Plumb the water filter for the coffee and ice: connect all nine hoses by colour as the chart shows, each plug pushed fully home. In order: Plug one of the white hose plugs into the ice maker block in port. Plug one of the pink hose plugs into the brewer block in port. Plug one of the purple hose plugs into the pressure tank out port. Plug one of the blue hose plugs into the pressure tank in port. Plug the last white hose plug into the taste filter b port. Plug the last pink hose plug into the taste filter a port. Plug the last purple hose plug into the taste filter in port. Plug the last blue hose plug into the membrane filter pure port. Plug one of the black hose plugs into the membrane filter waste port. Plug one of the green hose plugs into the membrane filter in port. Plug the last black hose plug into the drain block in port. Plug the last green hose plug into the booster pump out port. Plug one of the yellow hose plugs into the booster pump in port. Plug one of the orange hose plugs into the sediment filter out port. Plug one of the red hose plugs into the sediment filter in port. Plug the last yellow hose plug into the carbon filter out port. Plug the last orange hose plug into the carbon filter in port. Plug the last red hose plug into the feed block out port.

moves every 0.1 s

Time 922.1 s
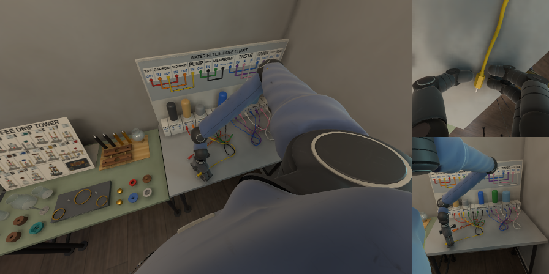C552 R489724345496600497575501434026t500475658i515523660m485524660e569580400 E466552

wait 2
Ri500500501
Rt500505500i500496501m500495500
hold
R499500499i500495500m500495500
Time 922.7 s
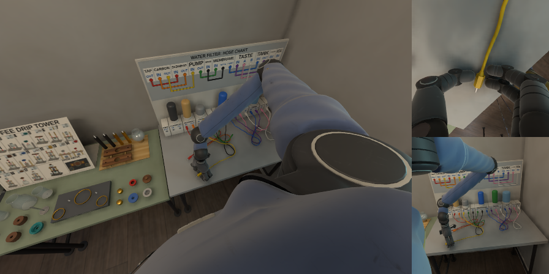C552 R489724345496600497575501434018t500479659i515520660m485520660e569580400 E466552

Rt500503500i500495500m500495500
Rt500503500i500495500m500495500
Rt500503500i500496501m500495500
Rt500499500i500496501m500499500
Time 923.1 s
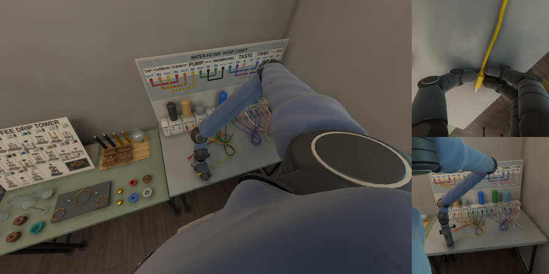C552 R489724345496600497575501434012t500481659i515516660m485515661e569580400 E466552

Ri500496501
R499501499i500495500
Ri500495500
R499501499
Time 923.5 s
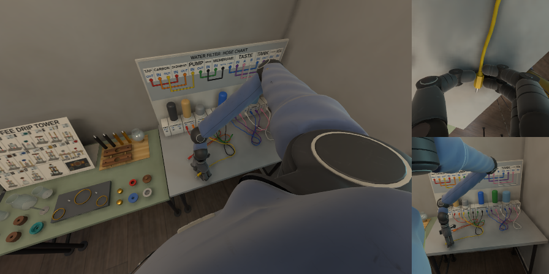C552 R488724345496600497575501434011t500480659i515512660m485516661e569580400 E466552

Ri500496501
Ri500496501
Ri500495501
Rt500502499i500499500m500498499
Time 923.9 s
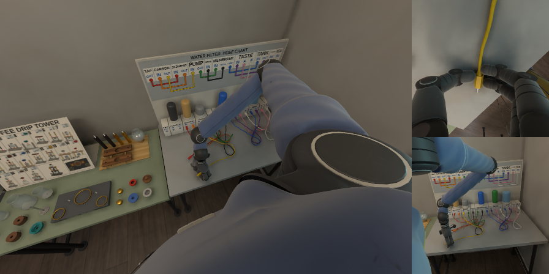C552 R488724345496600497575501434011t500479659i515510660m485516661e569580400 E466552

R499502499t500508496i500496497m500494497
Rt500514493i500492495m500490495
Rt500516492i500489494m500488494
R500500499
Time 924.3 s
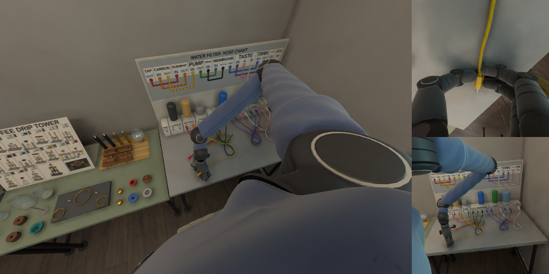C552 R488725345496600497575501434007t500482658i515509658m485514660e569580400 E466552

hold
hold
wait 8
R499486500501503500500
R498470503501507500500
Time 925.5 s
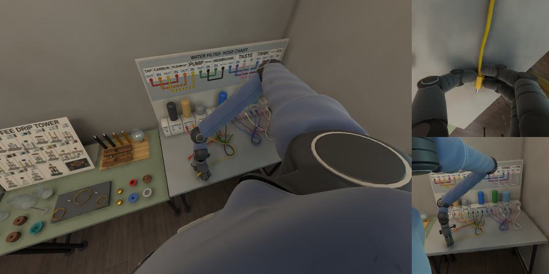C552 R488722345496600497574501433007t500482658i515509659m485514660e570579399 E466552

R495455508502515501500t500513493i500490495m500489495e512475502
R491448513503524502500t500514492i500489494m500488494e511469503
R489445517503529502500e507468502
R488448519504531501500i500488494m500487494e501470504
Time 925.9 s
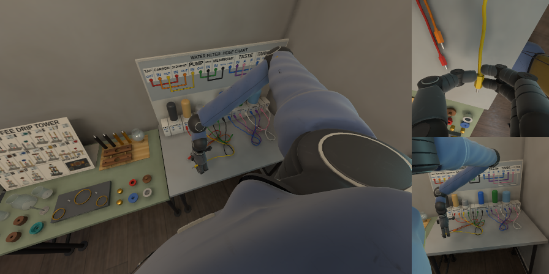C552 R486704350493600502553505415007t500482658i515509659m485515660e574567401 E466552

R488450520505532502500e498471503
R486453522506532504500e496471502
R483465528506533504500
R479479535505532503500
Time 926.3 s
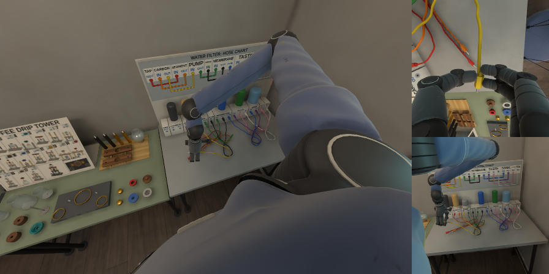C552 R480684361491599513506513401007t500482658i515509659m485514660e572555402 E466552

R476491543504532500500
R474501546503532498500e464495506
R473511543501532495500e449491506
R475519541500532493500
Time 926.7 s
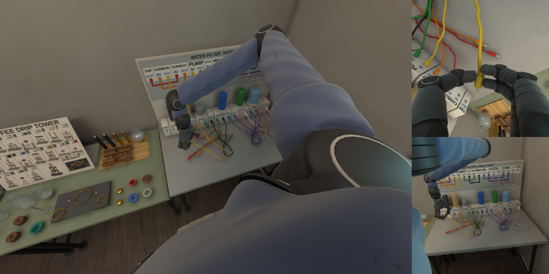C552 R468683383503598519453518414007t500482658i515509660m485514660e555551404 E466552

R476525540501532493500e446507502
R479530539502531495500e450514499
R478532541503530496500e455523497
R480533542503527496500e459528495
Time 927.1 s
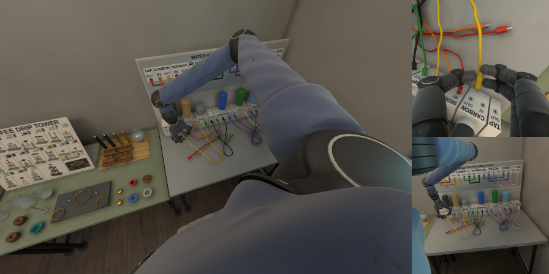C552 R460694399518597515423524441007t500482658i515509660m485514660e533557404 E466552

R482531542503519496500e463526494
R485528540503510497500e466526493
R489522532502504498500e475520494
R492513522
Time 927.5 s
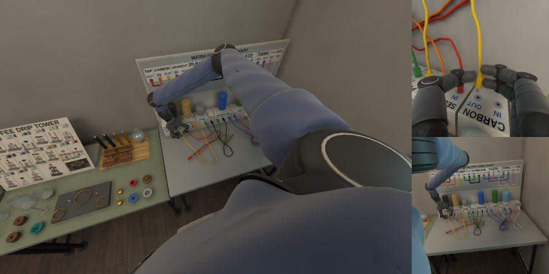C552 R452710419528595512412530464007t500482658i515509660m485514660e519567401 E466552

R497506510
R500500502
R501499498501499500500t500514493i500489495m500488495
Rt500511495i500492496m500490496
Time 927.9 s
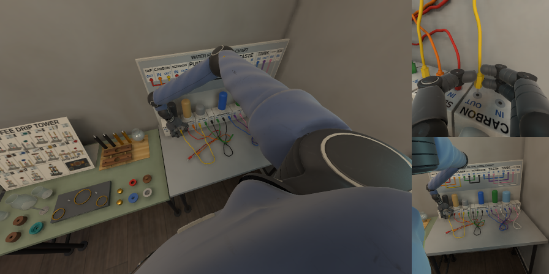C552 R452711422528595513412531463007t500482659i515509660m485514660e517568401 E466552

Ri500491496
R499499499m500490495
R499499501
R498499503499501499500
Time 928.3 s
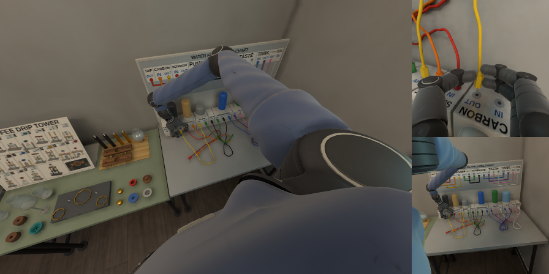C552 R451711422528595513412531463007t500482659i515509660m485514661e517568401 E466552

R497499504
R498498504
R499498504
R498498504
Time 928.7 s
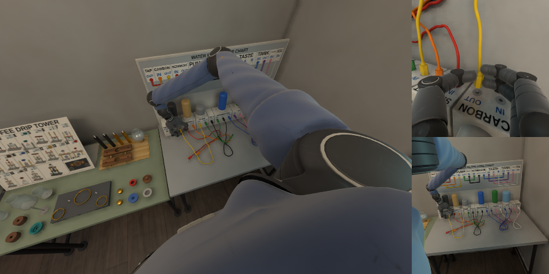C552 R450712424529595511412531463007t500482659i515509660m485514661e515569401 E466552

R498498504
R498498504t500513493i500490495m500489495
R497498505500501500500t500514492i500489494m500488494
R497498506t500515491i500488493m500487493
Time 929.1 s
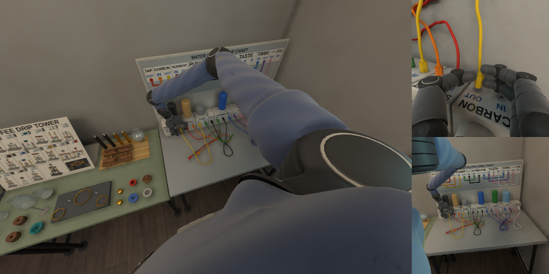C552 R449711427529595511412531464007t500482659i515509661m485514661e514569401 E466552

R497498505500501500500t500516491i500487493m500486493
R497498506500501500500
R497498508500501500500
R497498508500501500500
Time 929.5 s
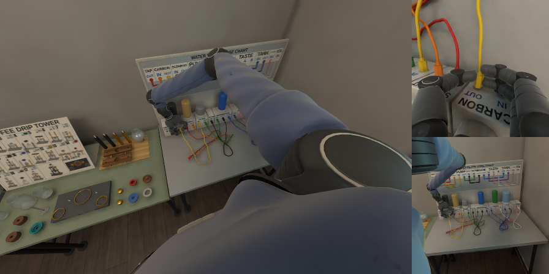C552 R449711429529595511412531465006t500482659i515509661m485514661e512570401 E466552

R497498506
hold
hold
R499498500t500515491i500489493m500488493
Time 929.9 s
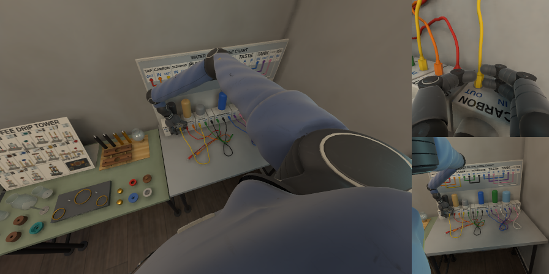C552 R448711429529595510412531465007t500482659i515509661m485514661e512570401 E466552

R500499497t500508495i500497496m500495496
R500499497t500498499i500509499m500505499
R500498497t500493501i500512500m500509500
Rt500492501i500514500m500510500
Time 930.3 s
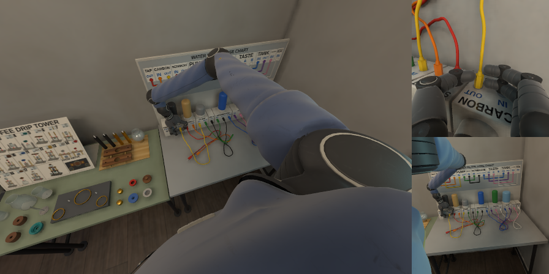C552 R449712428529595510411531465014t500480659i515515660m485518660e513569400 E466552

R500497497i500509500m500507500
Rt500498499i500504500m500502500
R499496497
R498486491t500501499
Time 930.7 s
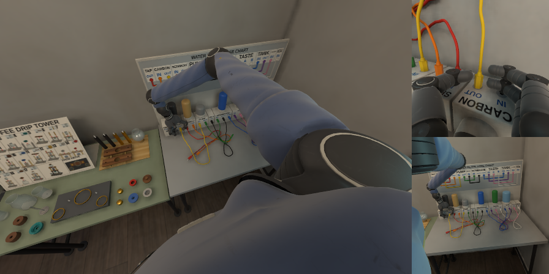C552 R449710427529595510411531465027t500474659i515524660m485524660e513569400 E466552

R498476483e502483502
R504473469500495500500e504470504
R512477458499488500500e512471505
R517485461499480501500e520479505
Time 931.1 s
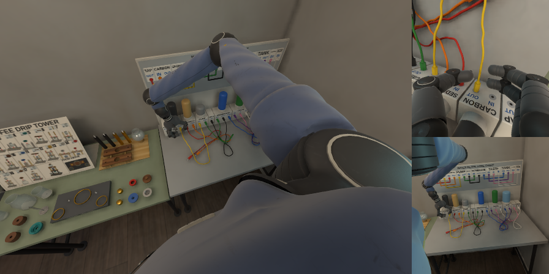C552 R452700413527595514417530454026t500475659i515524660m485523660e518557402 E466552

R519492470499472501500
R522498476498469501500e534496505
R523500478498469502500e541499505
R524499480498469502500
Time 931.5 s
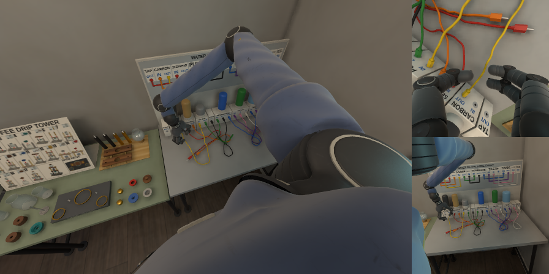C552 R460700404517596522442528424026t500475659i515524660m485523660e531553404 E466552

R524499480498468501500
R524499479498468501500e550505501
R524499479498469501500e562520498
R525500481498470501500e562516496
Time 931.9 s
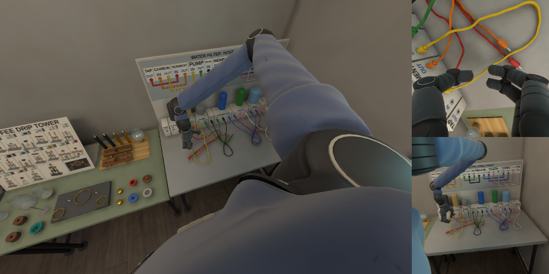C552 R470699396504597525484525404026t500475659i515524660m485523660e552555405 E466552

R525500481498469501500e555505494
R523501481497468501500e553501492
R522502482497468500500e558513488
R518506485498469500500e552517487
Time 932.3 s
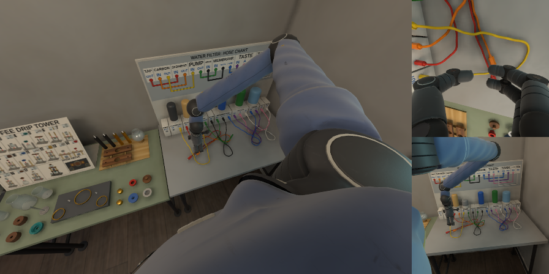C552 R481701387491598519537521409026t500475659i515524660m485523660e575558401 E466552

R515512489498469500500e538510489
R509521494497470500500e525509492
R504528497497474500500e512512495
R501528498498483500500e503515497
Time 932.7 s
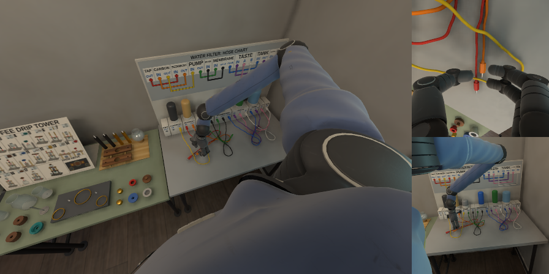C552 R484711385486598511571518432026t500475659i515524660m485523660e584562398 E466552

R500523499499493500500e503518497
R501513498e504513497
Re504504498
hold
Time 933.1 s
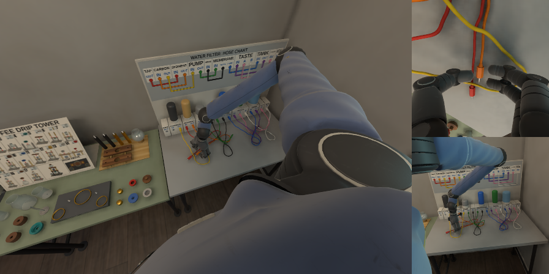C552 R485717384485598509573517434026t500475659i515524660m485523660e584567397 E466552

hold
R499499499
R499501499500501500500
R499503498500502500500
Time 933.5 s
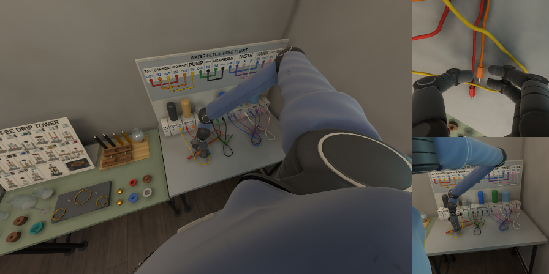C552 R484717385485598509573517434026t500475659i515524660m485523660e584568398 E466552

R499504498
R499504498500502499500
R499504497
R499504498
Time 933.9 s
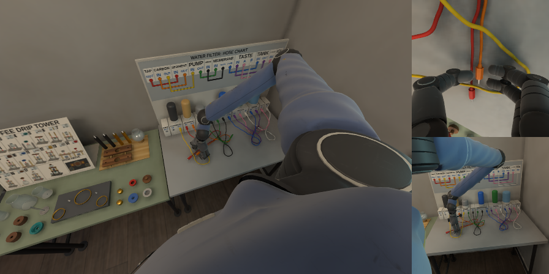C552 R484720384486599510571517432026t500475659i515524660m485523660e582569398 E466552

R500504499
R500504499
R500504499
R500504499
